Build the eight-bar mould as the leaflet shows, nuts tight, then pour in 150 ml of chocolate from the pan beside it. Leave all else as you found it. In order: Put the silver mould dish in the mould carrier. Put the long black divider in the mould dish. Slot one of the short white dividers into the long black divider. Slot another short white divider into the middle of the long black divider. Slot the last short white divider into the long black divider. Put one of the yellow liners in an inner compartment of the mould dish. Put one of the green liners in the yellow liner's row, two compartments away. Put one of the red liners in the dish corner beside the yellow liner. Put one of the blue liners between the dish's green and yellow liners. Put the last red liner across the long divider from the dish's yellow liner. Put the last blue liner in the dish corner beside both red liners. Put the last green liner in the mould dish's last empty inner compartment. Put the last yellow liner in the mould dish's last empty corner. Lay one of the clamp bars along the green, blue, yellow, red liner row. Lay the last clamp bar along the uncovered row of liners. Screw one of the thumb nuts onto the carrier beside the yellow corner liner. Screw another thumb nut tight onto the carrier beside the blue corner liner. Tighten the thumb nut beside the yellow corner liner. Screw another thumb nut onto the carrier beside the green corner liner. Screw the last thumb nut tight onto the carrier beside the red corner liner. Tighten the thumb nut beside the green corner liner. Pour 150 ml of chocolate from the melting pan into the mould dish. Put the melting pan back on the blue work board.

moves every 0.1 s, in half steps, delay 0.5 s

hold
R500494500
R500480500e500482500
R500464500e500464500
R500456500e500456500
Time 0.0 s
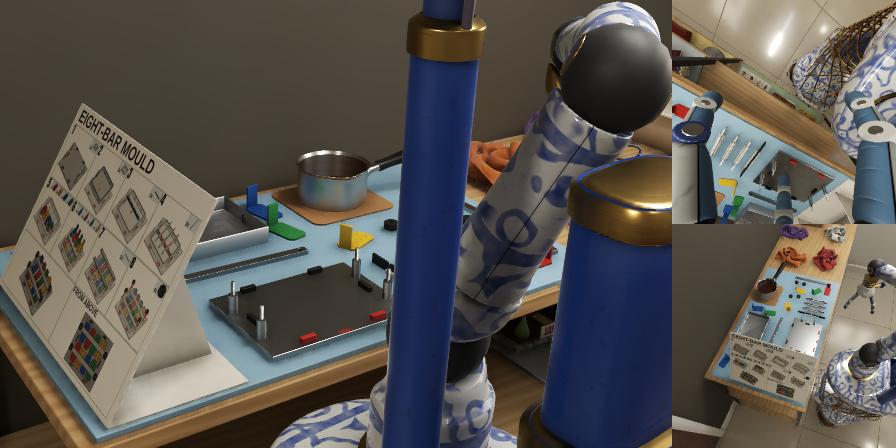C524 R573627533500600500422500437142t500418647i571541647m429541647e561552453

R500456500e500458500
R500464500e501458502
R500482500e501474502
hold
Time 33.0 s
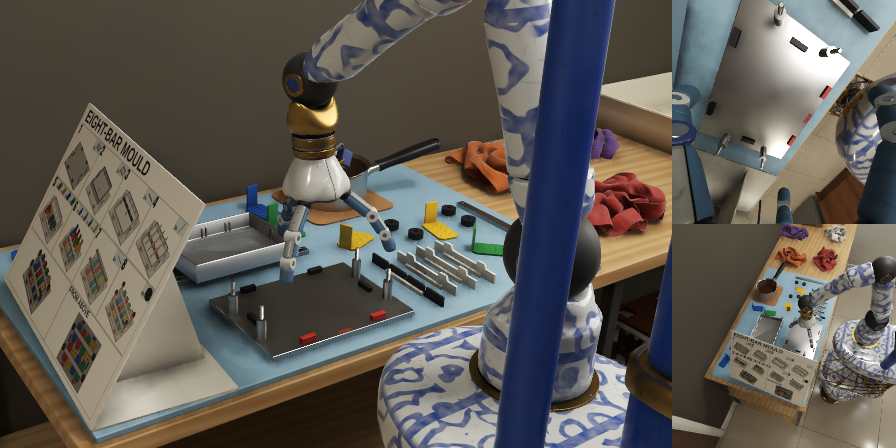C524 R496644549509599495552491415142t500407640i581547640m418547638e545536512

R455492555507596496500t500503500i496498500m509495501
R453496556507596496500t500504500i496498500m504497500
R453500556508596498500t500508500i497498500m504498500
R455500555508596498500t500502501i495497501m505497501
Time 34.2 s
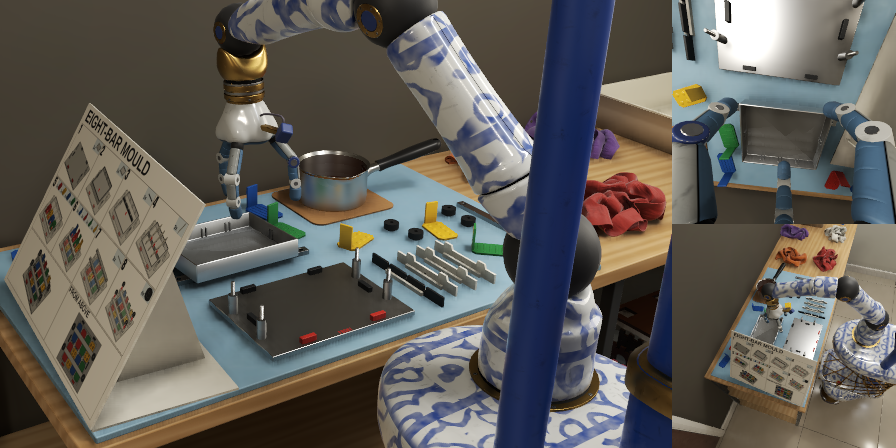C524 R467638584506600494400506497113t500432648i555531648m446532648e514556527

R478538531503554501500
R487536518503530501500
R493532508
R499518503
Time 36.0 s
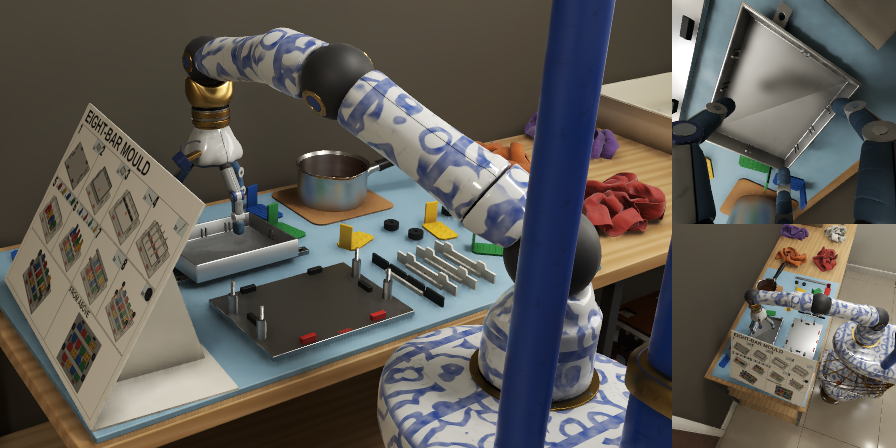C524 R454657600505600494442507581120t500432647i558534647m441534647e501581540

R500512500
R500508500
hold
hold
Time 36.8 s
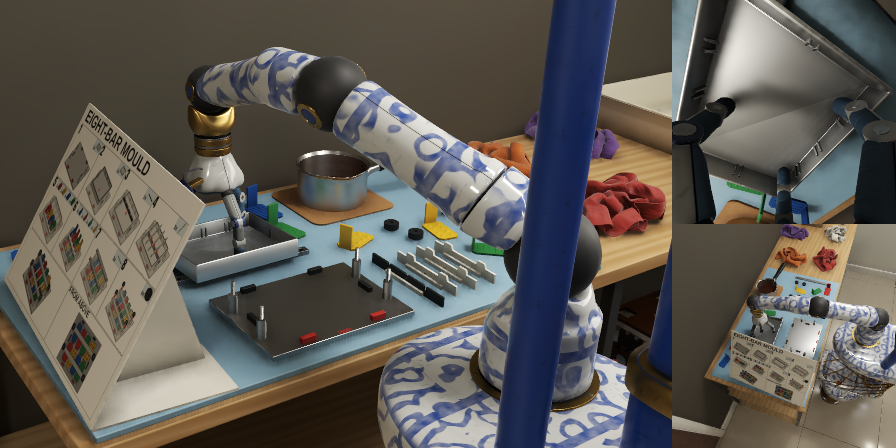C524 R454666600504600495442507581120t500432647i559534647m441534647e499584541

Rt500485495i516510493m485509494
Rt500483490i515509489m485509490
Rt500486491i512508489m486508490
Rt500483489i511508488m488509489
R502494499t500482489i511510489m488510489
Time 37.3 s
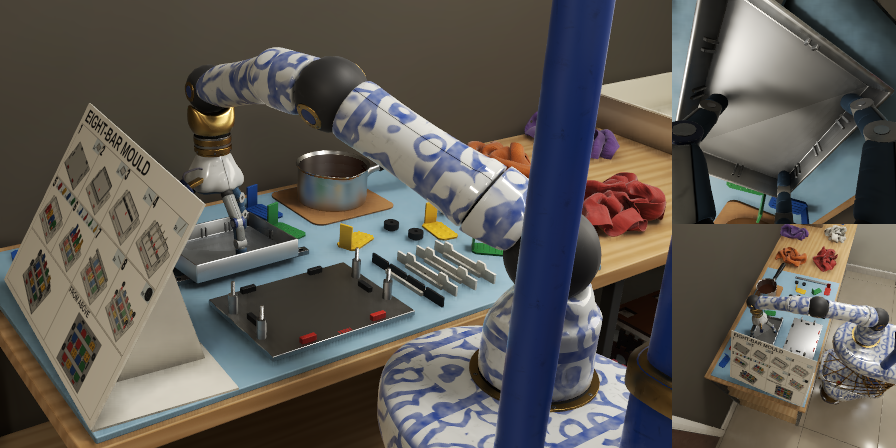C524 R454666600505600495442507581142t500420646i573541646m430540646e499584541

R502490499t500480488i512511489m487512488
R500484500t500477486i513512489m486514488
R500480500t500476485i513513488m485515487
R500478500i514514487m483516485
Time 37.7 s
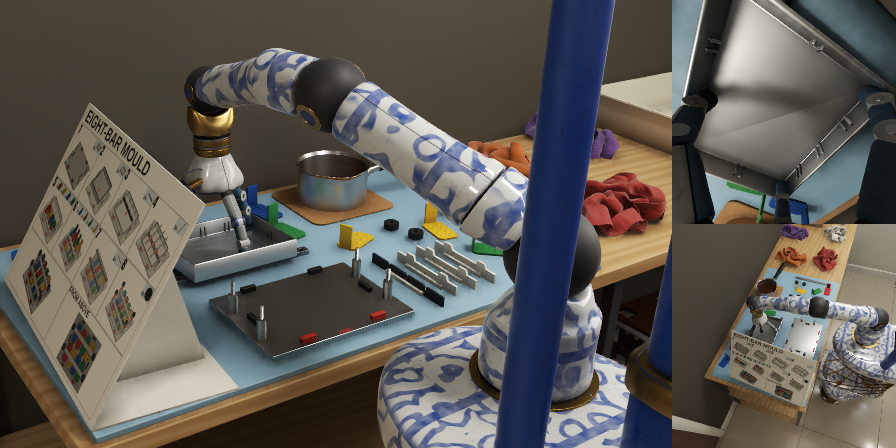C524 R454667600505600495442507581142t500415642i581544639m421542641e499584541

R502476499t500475485i515515486m482517484
R502476499t500474484i516516485m481519482
R500480500t500472483i517516484m480520481
R500488500i517517483m479521479
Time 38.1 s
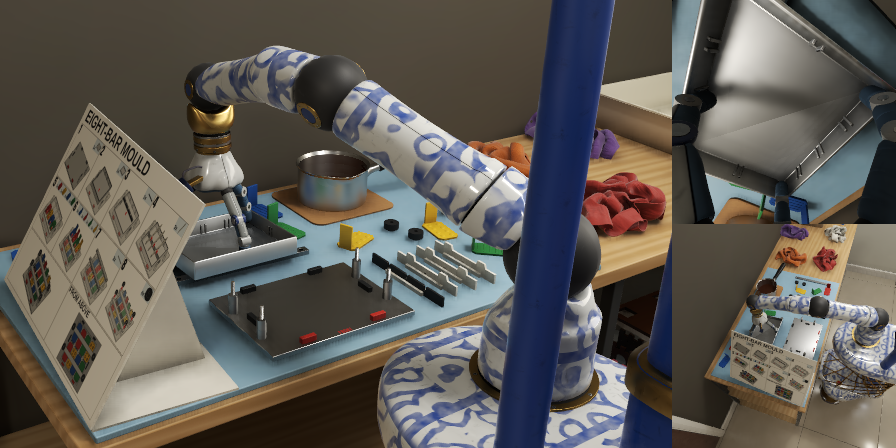C524 R454664600505600495442507581142t500415641i581544638m421542640e499583540

Rt500470482i518518482m478521478
Rt500469480i519518481m476522476
Rt500468479i520519480m476523474
Rt500467478i521519479m475524469
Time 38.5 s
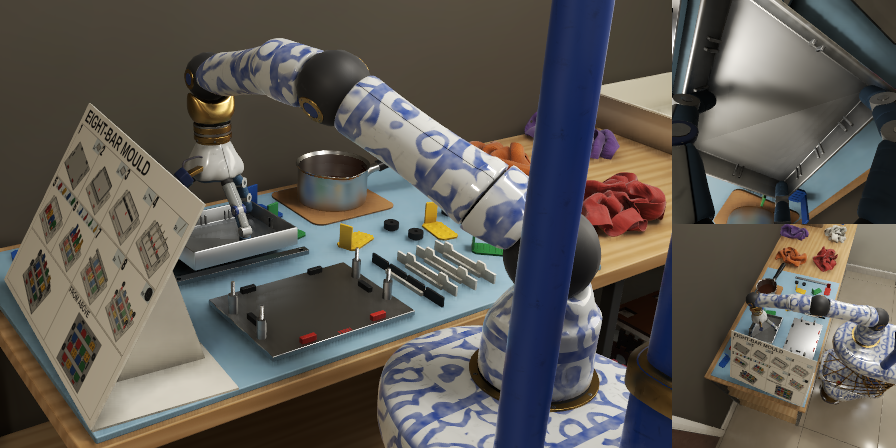C524 R454660600505600495442507581142t500415641i581544638m421542640e500582540

Rt500466478i522519477m474525466
Rt500464477i523520473m473524465
Rt500463475i524520470m475523467
Rt500462473i524520468m477522469
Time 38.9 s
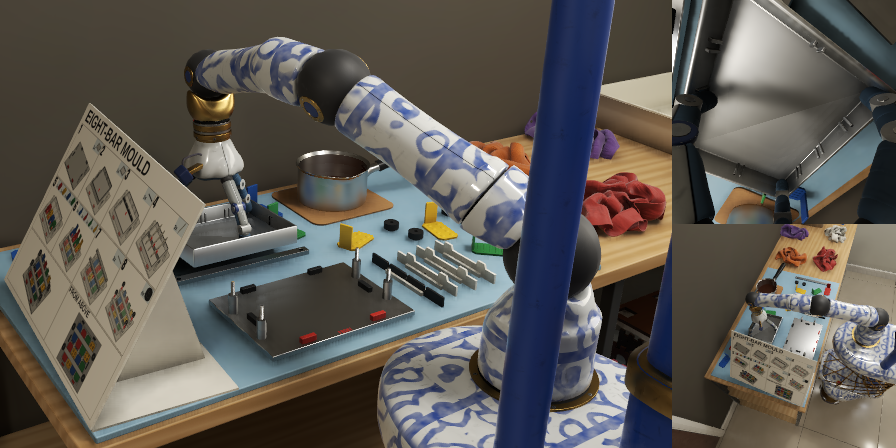C524 R454660601505600495442507581142t500416641i581546640m421543644e500582540

Rt500461472i523519470m480521471
Rt500460470i520518471m482521472
Rt500459470i518517474m484520474
Rt500459468i514517475m486519475
Rt500459467i511517477m486520475
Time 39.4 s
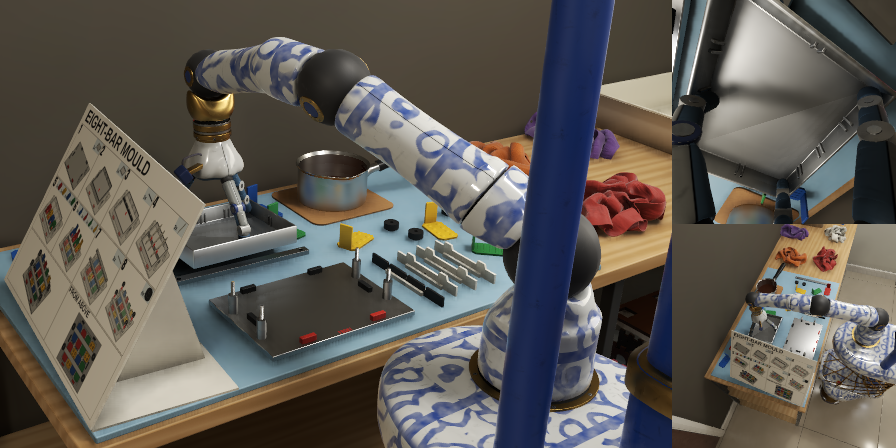C524 R454660600505600495442507581142t500416643i581545643m422543645e500582540

Rt500459466i511518477m486520474
Ri512519476m487521474
Ri512520475m487522474
Ri512520475m487523474
Ri512521475m487523473
Ri512521475m487524473
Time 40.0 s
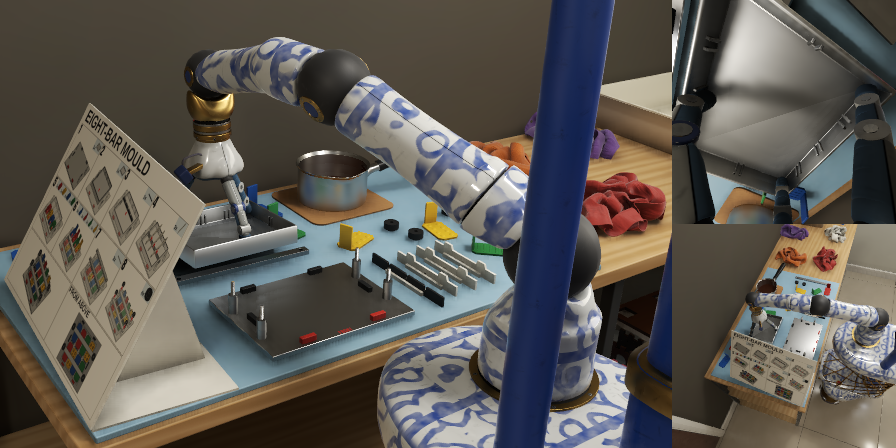C524 R454660601505600495442507581142t500414641i581543644m422541645e500582540

Ri512521475m488524473
Ri512522474m488524473
Ri511522474m488525473
Rt500459467i511522474m488525473
Ri511523474m488525473
Ri511523475m488525473
Ri511523475m488525473
Rt500458467i511523475m489526473
Ri510524475m489526473
Ri510524474m489526472
Ri510524474m489527472
Ri510525474m489527472
Ri510525474m489527472
Rt500458466i510525474m490527472
Ri510525474m490528472
Ri509525474m490528472
Ri509525474m490528472
Ri509525473m490527472
Ri509525473m490527472
Rt500456466i509525473m489527472
Ri509525473m489527472
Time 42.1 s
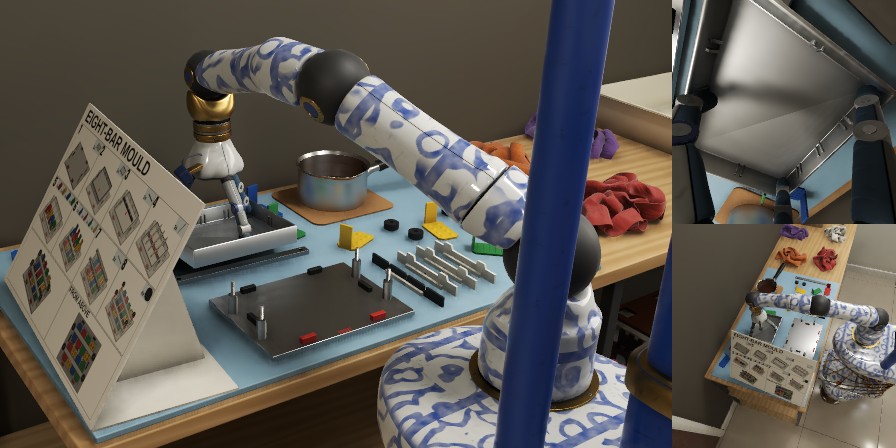C524 R454660601505600495442507581142t500416642i581545643m422543645e500582540

Rt500456466i509525473m490527472
Rt500456466i509525473m490528472
Ri509525473m490528472
Ri509525474m490527472
Ri509525474m490527472
Ri509525474m490527472
Ri509525474m490527472
Ri509525474m490527472
Rt500455466i509525474m490527472
Ri509525474m490527472
Ri509525474m490527472
Ri509525474m490527472
Ri509524474m490527472
Ri509524474m490527472
Ri509524474m490527472
Ri509524474m490527472
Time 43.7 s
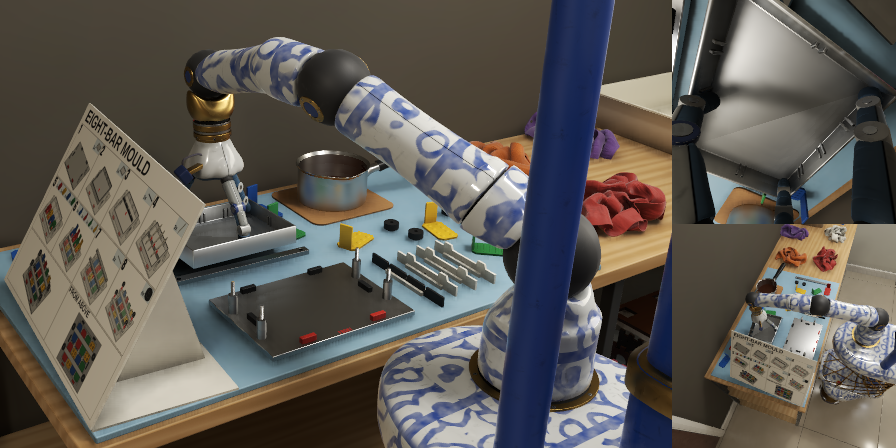C524 R454660600505600495442507581142t500418642i581547642m423546644e500582540

Ri509524474m490527472
Ri509524474m489526472
Ri509524474m489526472
Ri509524474m489526472
Ri509524474m489526472
Ri510523474m489526472
Ri510523474m489526472
Ri510523474m489525472
Ri510522474m489525472
Rt500454466i510522475m489525473
Ri510522475m489525473
Ri510522475m489524473
Ri510522475m489524473
Ri510522475m489524473
Rt500454466i510522475m489524473
Ri510522475m489524473
Ri510522475m489524473
Rt500454465i510522474m488524473
Ri510521475m488524473
Ri510521475m488524473
Rt500454465i511521475m488524473
Ri511521475m488524473
Ri511521475m488523473
Rt500454465i511521475m488523473
Ri511521475m488523473
Ri511521475m488523473
Rt500454465i511521475m488523473
Ri511521475m488523473
Ri511521475m488523473
Rt500454465i511521475m488523473
Ri511521475m488523473
Ri511520475m488523473
Rt500454465i511520475m488523473
Ri511520475m488522473
Ri511520475m487522473
Ri511520475m487522473
Ri511520475m487522473
Ri511520475m487522473
Ri511520475m487522473
Ri511520475m487522473
Ri512520475m487522474
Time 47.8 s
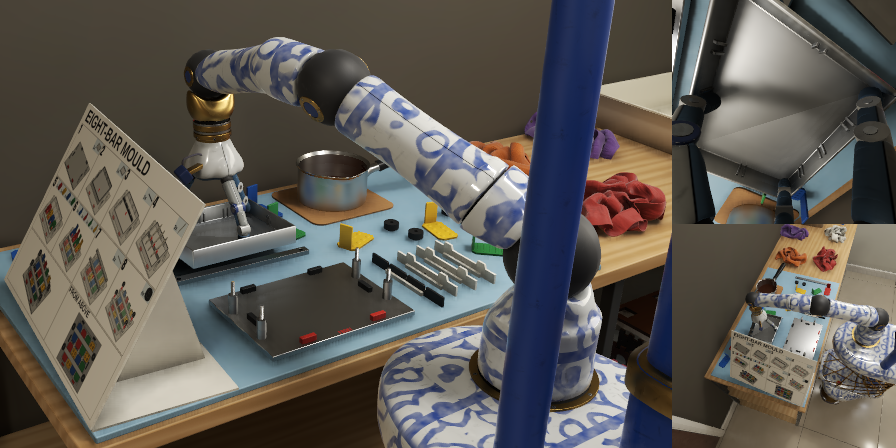C524 R454660600505600495442507581142t500418642i581547642m422546644e500582540

Ri512520475m487522474
Rt500454466i512520475m487522474
Ri512520475m487522474
Ri512520475m487522474
Ri512520475m487523473
Ri511521475m487523473
Ri511521475m487523473
Ri511521475m487523473
Ri511521475m487523473
Ri511521475m487523473
Ri511521475m487523473
Rt500455465i511521475m487523473
Ri511521474m487523473
Ri511521474m487523473
Ri511521474m487523473
Ri511521474m487523473
Rt500455465i511521474m487523473
Ri511521474m487523473
Ri511521474m487523473
Rt500455465i511521474m487523473
Ri511521474m487523473
Ri511521474m487523473
Rt500455465i511521474m487523473
Ri511521474m487523473
Ri511521474m487523473
Rt500455465i511521474m487523473
R501492497i511521474m487523473
R503472496500498500500i511521474m487523473
R507454492498494501500t500455465i511521474m487523473
R514452483497474502500i511521474m487523473
R520460475496452500500i511521474m487523473
R526466469497436502500t500455465i511521474m487523473
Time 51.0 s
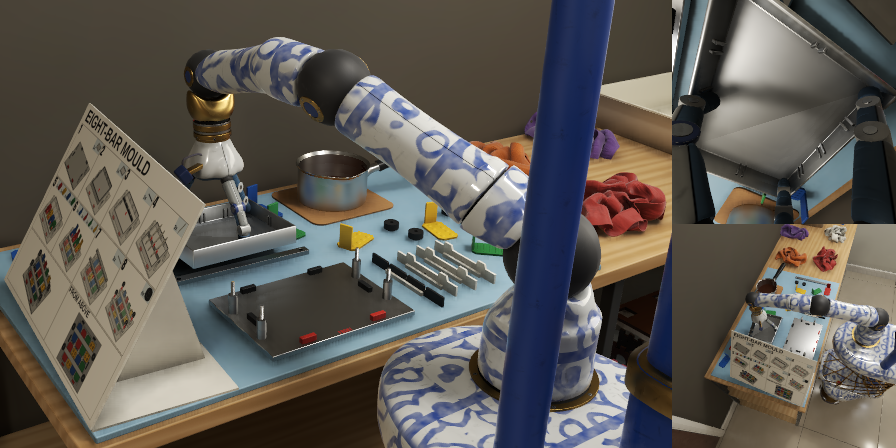C524 R454660600505600495442507581142t500418642i581546643m422545645e500582540

R532470464495428503500i511521474m487523473
R536474457494424501500i511521474m487523473e527446471
R537478456494424501500t500455465i511521474m487523473e529450470
R537480456492424502500i511521474m487523473e535452476
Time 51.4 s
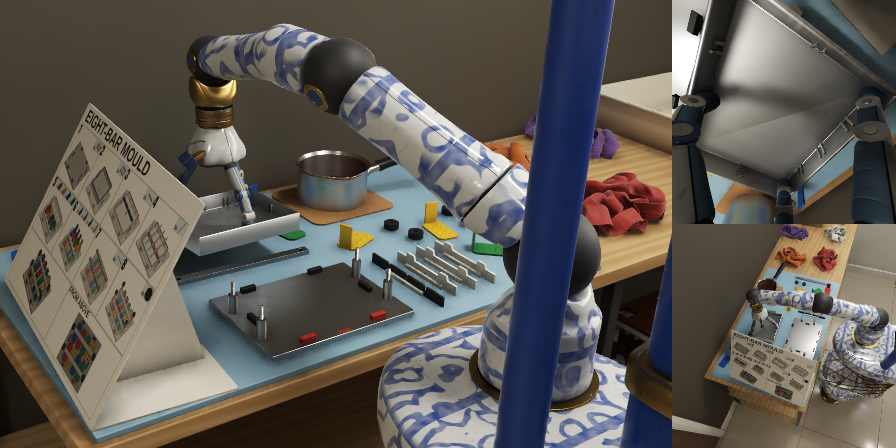C524 R456652598504600494431507572142t500418642i581546643m422545645e503574537

R537482456492424502500i511521474m487523473e539456480
R537484456495424503500t500455465i511521474m487523473e540458482
R537486456495426503500i511521474m487523473e540460482
R537486456492424502500i511521474m487523473e541464484
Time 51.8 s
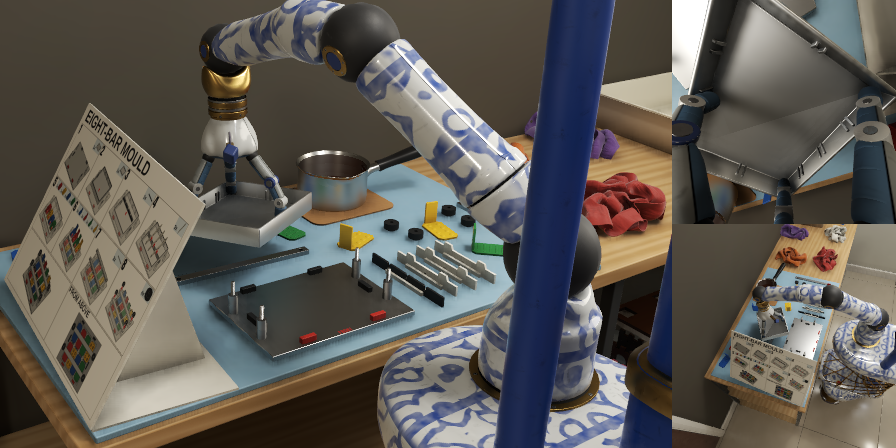C524 R463647589505600494403506524142t500418642i581546643m422545645e510561530

R537488456492424502500t500455465i511521474m487523473e540468485
R536490454495426503500i511521474m487523473
R536490454495424503500i511521474m487523473
R537492456493424504500t500455465i511521474m487523473
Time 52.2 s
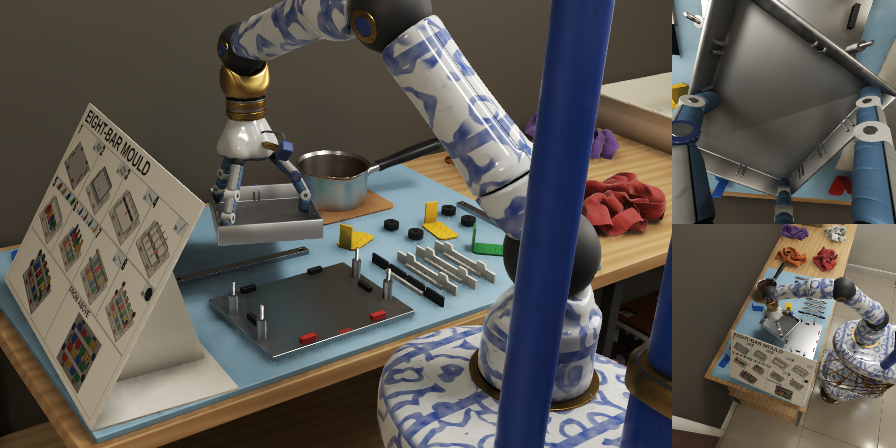C524 R471644580504600494406502465142t500418642i581546643m422545645e519551525

R537492456493424504500i511521474m487523473
R537494456495426503500i511521474m487523473
R537496456495426503500t500455465i511521474m487523473
R536498454494424506500i511521474m487523473
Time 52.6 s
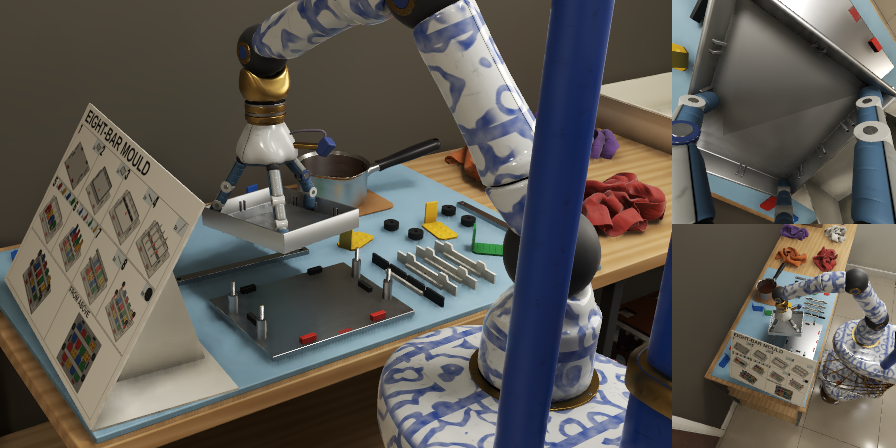C524 R479643570505600492442497419142t500418642i581546643m422545645e528544522

R536498457494426506500i511521474m487523473
R531502462495434503500t500455465i511521474m487523473
R528508468495446503500i511521474m487523473
R518518479497468502500i511521474m487523473
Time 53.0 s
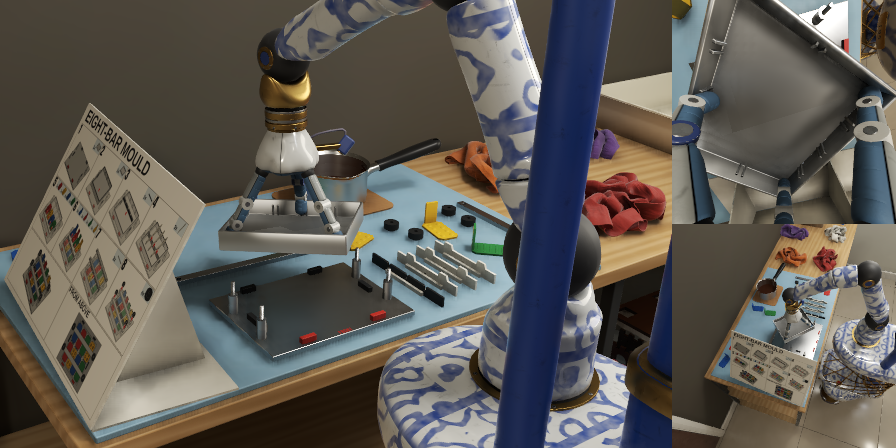C524 R487642560506599491497491400142t500418642i581546643m422545645e538539518

R510522490t500455465i511521474m487523473
R503514496500500500500i511521474m487523473
Ri511521474m487523473
R502496499t500455465i511521474m487523473
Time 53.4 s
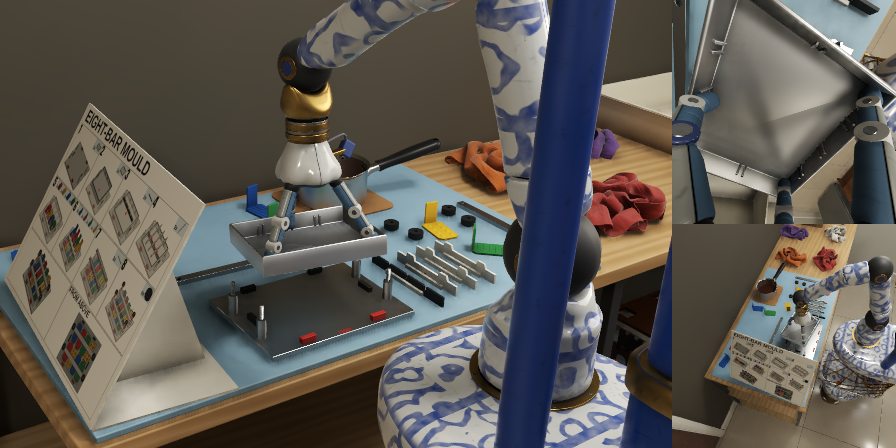C524 R494644551506599490549488414142t500417642i581546643m422545645e544536514

Ri511521474m487523473
Ri511521474m487523473
Rt500455465i511521474m487523473
Ri511521474m487523473
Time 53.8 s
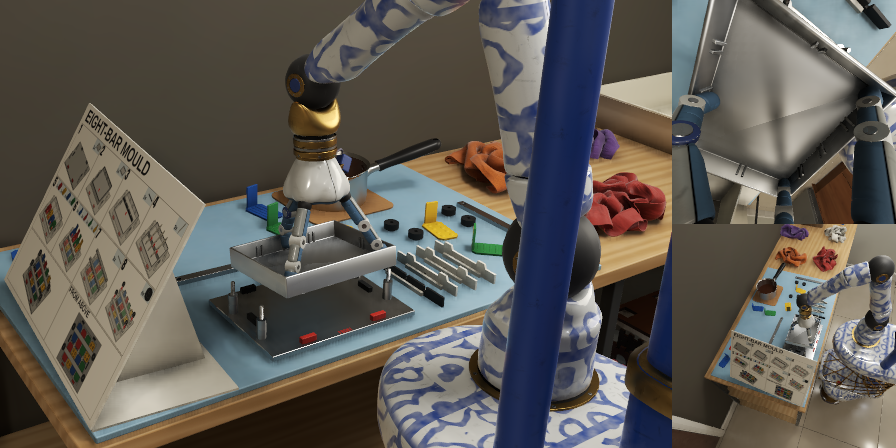C524 R496648549506599489557488419142t500417642i581546643m422545645e544536515

Ri511521474m487523473
Rt500455465i511521474m487523473
Ri511521474m487523473
Ri511521474m487523473
Rt500455465i511521474m487523473
Ri511521474m487523473
Ri511521474m487523473
Rt500455465i511521474m487523473
Ri511521474m487523473
Ri511521474m487523473
Rt500455465i511521474m487523473
Ri511521474m487523473
Ri511521474m487523473
Rt500455465i511521474m487523473
Ri511521474m487523473
Ri511521474m487523473
Rt500455465i511521474m487523473
Ri511521474m487523473
Ri511521474m487523473
R502500499502500499500t500455465i511521474m487523473
R503508496i511521474m487523473
R501518497502500499500i511521474m487523473
R500526500t500455465i511521474m487523473
R500530500i511521474m487523473
R500530500i511521474m487523473
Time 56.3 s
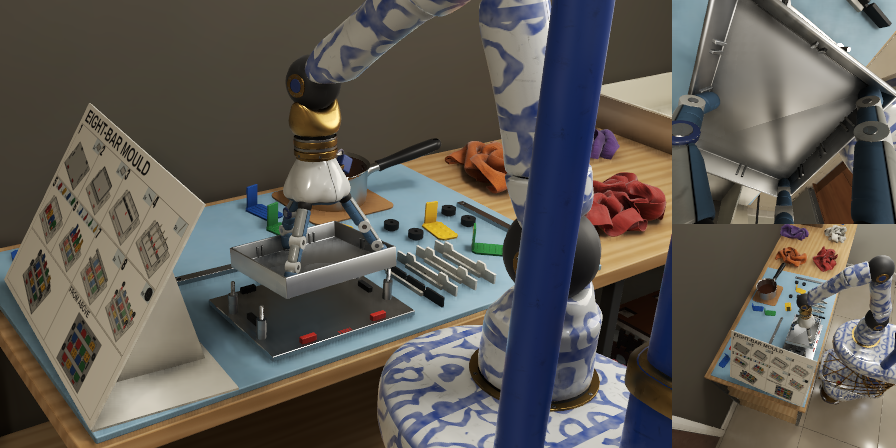C524 R497648549507599490557488419142t500417642i581546643m422545645e544536515

R500526500t500455465i511521474m487523473
R502520499i511521474m487523473
R500514500i511521474m487523473
R499510503t500455465i511521474m487523473e490504499
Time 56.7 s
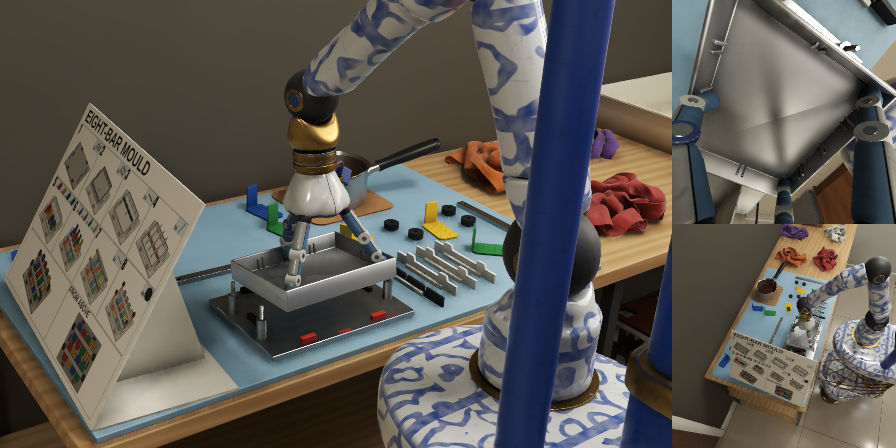C524 R497654548507599490557487419142t500417642i581546643m422545645e541538517

R497506506i511521474m487523473
R495500507i511521474m487523473
R497500506504500503500t500455465i511521474m487523473
R498504501507500505500i511521474m487523473
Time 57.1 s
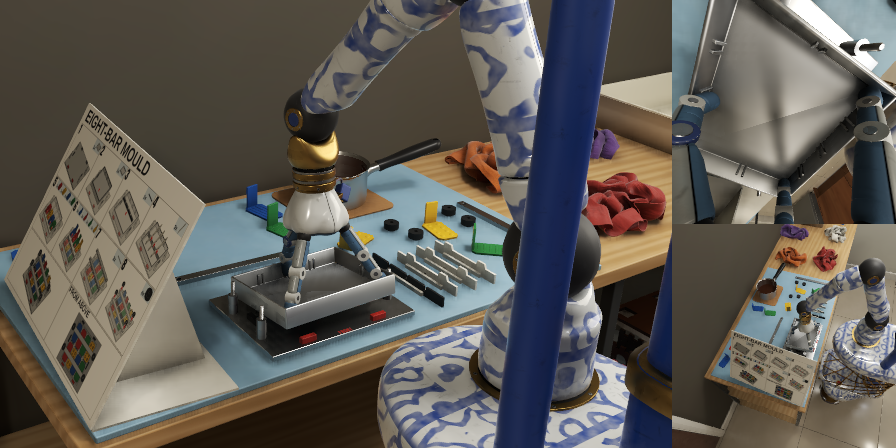C524 R497660548507599490557487419142t500417642i581546643m422545645e538539519

R499506498510500506500t500455465i511521474m487523473
R499506498509500504500i511521474m487522473
R500506500507500505500i511521474m487523473
R500506500507500505500i511521474m487522473
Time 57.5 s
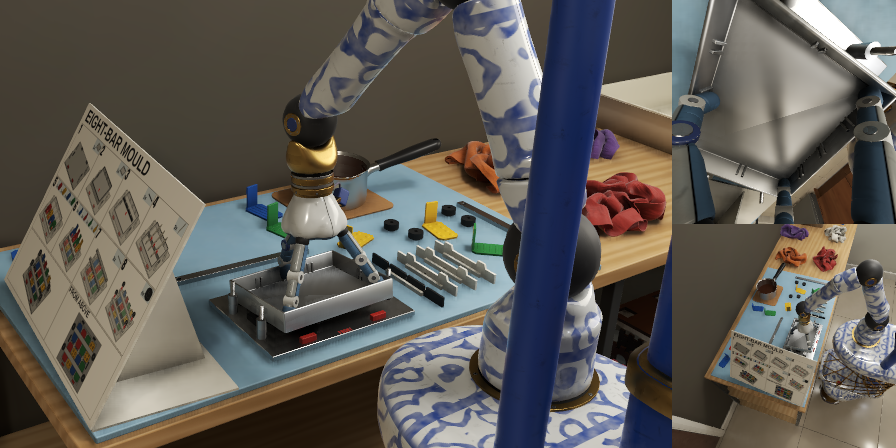C524 R496661549506599491557489419142t500418642i581547643m422545644e536540519

R500504500506500503500i511521474m487522473
R500502500505500502500i511521474m487522473
R497500499t500455466i511521475m487522474
R495498498i511520475m487522474
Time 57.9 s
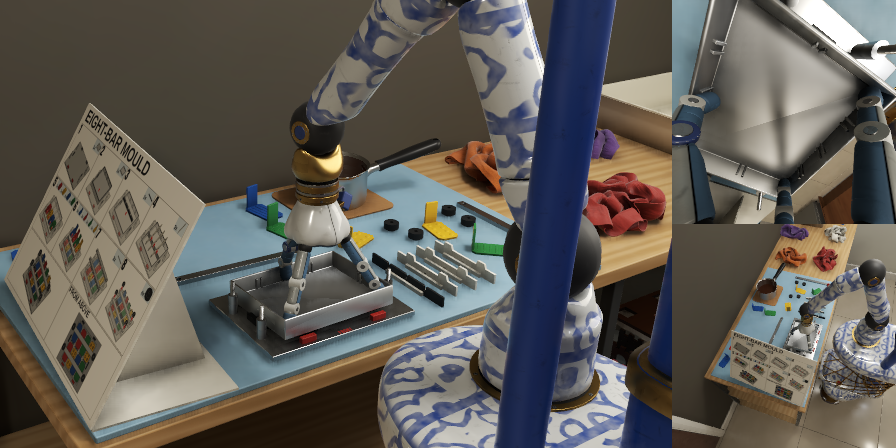C524 R496663549502600497558496418142t500418642i580547643m422545644e538539518

R493498499i511521475m487522474
Ri511521475m487522474
Ri511521475m487522474
Ri511520475m487522474
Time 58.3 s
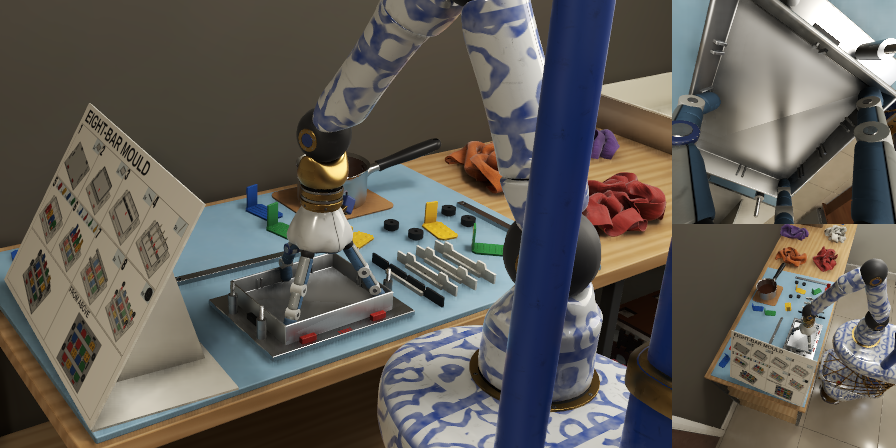C524 R497664549500600500558500418142t500418642i580547643m422545644e538539517

Rt500455466i511520475m487522474
Ri511520475m487522474
Ri511520475m487522474
Ri511520475m487522474
Ri511520475m487522474
Rt500455466i511520475m487521474
Ri511520475m487521474
Ri511520475m486521474
Ri511520475m486521474
Rt500455466i511520475m486521474
Ri511520475m486521474
Ri511520475m486521474
Ri511520475m486521474
Ri512520475m486521474
Rt500455466i512520475m486521474
Ri512520475m486521474
Ri512520475m486521474
Ri512520475m486521474
Ri512520475m486521474
Rt500455466i512520475m486521474
Ri512520475m486521474
Ri512520475m486520474
R493498499t500473487i490502498m507504496
Rt500490499i483493503m514494501
Rt500498503i480490504m517491502
Rt500506503i495495503m506494502
R495498503t500507502i497495502m504495502
Rt500506500i494495501m507494501
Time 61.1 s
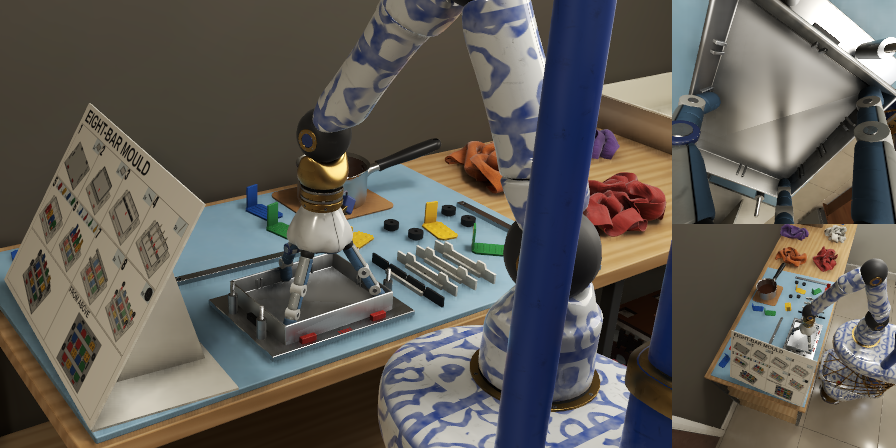C524 R496664549500600500557500418142t500418642i581547642m422545644e538539517

Rt500506500i489493500m511493500
R502498499t500510500i490494500m510494500
Rt500510500i490494500m510494500
R500496500t500509500i489494500m511494500
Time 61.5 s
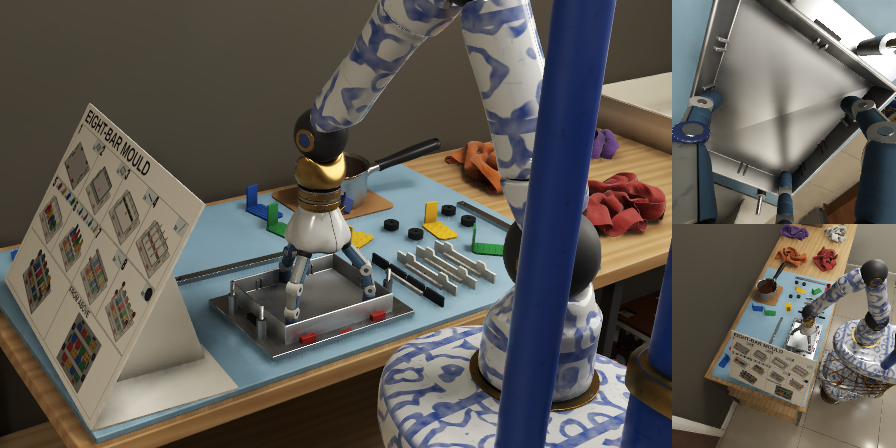C524 R495664549500600500557500418138t500420647i566539646m436538646e538539516

R500490500t500507500i489494500m511494500
R500470500t500507500i490494500m510494500
R504452503500504500500t500508500i490494500m511494500
R516444512500520500500t500509500i490494500m510494500
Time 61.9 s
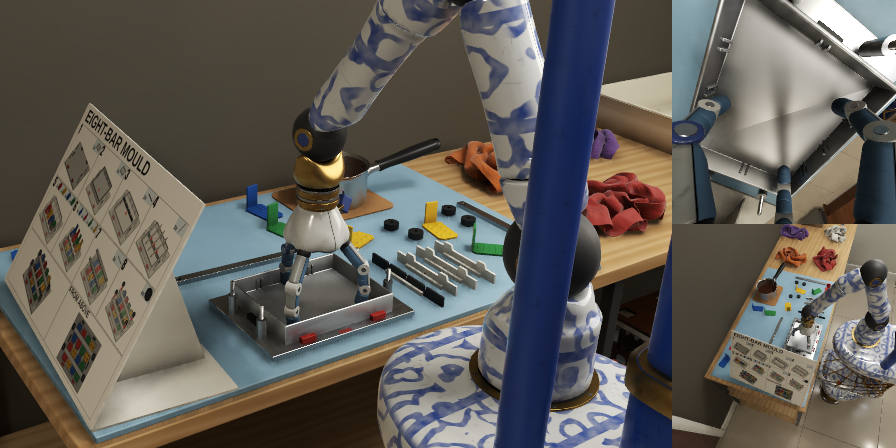C524 R495663549500600500558500418114t500431647i555532647m446531646e538539516

R532448524500540500500t500510500i490494500m510494500
R552460540500566500500t500510500i490494500m510494500
R570474552500586500500t500510500i490494500m504497500
R579486559500596500500t500512500i496498500m504498500
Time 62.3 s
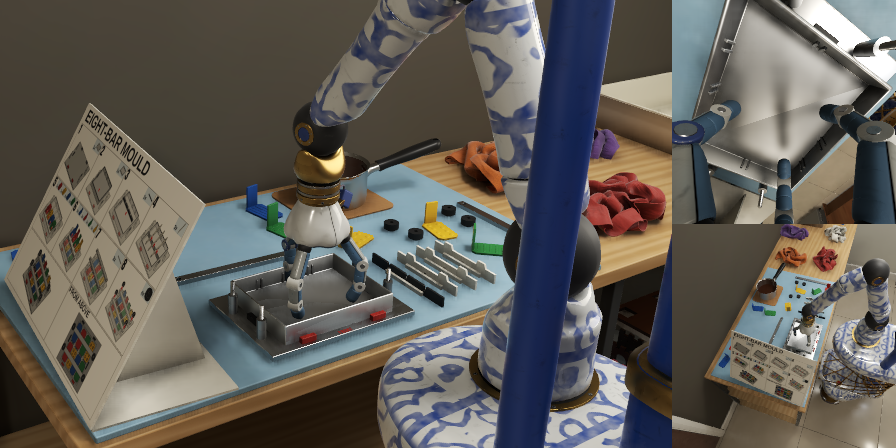C524 R496659549500600501557500418089t500440647i543525647m458524647e542537514

R580496561499598498500t500512500i496498500m503498500
R582506560499598498500t500512500
R579514559500594500500t500507498i489494497m510495497
R568522551500584500500t500517494i477487490m523487490
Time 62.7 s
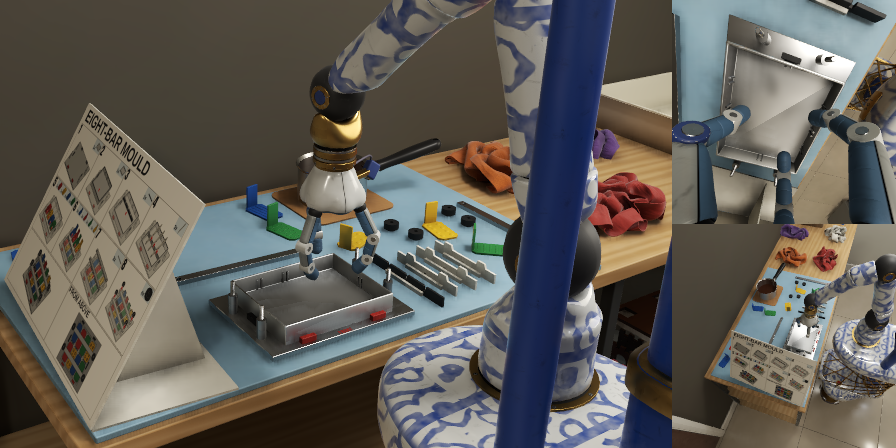C524 R504649555500600501522501402063t500452647i532518647m470517647e551534510

R552528540501568497500t500502500i498499500m502499500
R532532524501538497500i508504503m493504503
R512530509502512499500t500494503
R504518503
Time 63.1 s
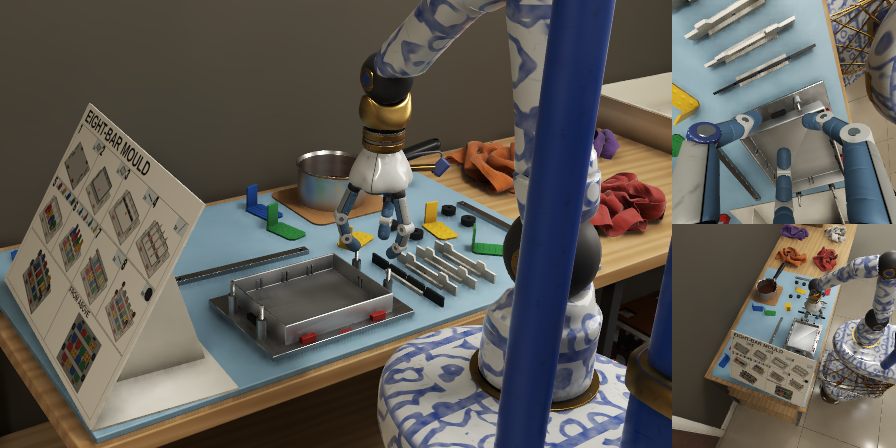C524 R522648568500600500451500413047t500467647i527515647m473515647e553534513

hold
hold
hold
hold
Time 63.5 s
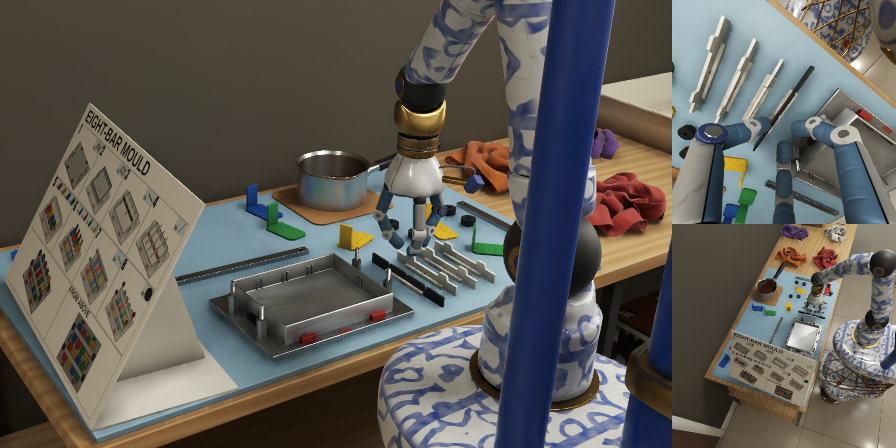C524 R531655575500600500420500440036t500471646i521512646m479512646e550536519

R495514503500502500500t500503500i496498500m503498500
R491530505500504500500t500505500i495497500m505497500e472512520
R492536507500504500500t500505500
R493532504500504500500t500505500i495497500m505497500
